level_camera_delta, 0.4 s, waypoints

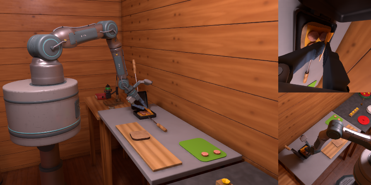R 40 503 1544, 59 78 20, 71 -62 33, 2. Base. Camera 568, 0 24 97, 100 0 0

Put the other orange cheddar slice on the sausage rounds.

R484516493497500519499 B500500500
